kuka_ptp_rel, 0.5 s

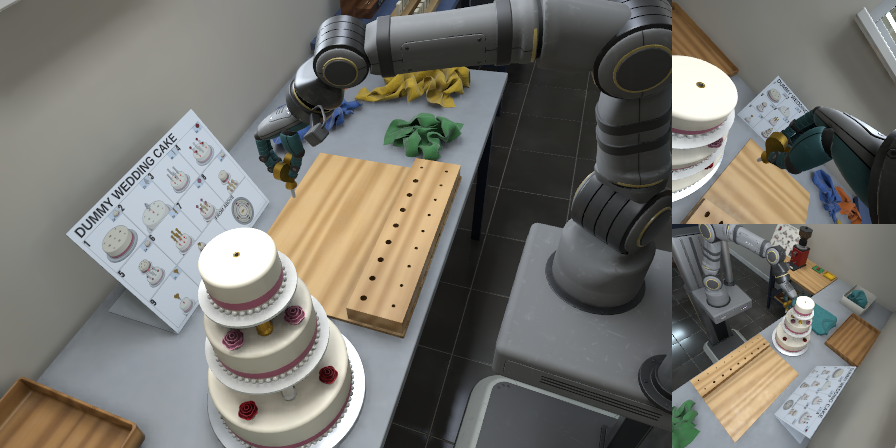R joints -58 7 -40 90 -8 50 20, 509 153 426, 0 0 -100, 100 5 0, 7, tips 13 29 104, 17 49 105, 3 47 105. Torso joints 588. Base. Camera 142 634 902, 37 -60 -71, -90 -42 -11

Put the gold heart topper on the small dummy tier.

PTP_REL {A1 -1.28, A2 17.44, A3 -0.50, A4 -25.95, A5 8.33, A6 12.80, A7 4.43}
GRIP(0.0)
SET_thumb({thumb_x -1.8, thumb_y -1.2, thumb_z 0.6})
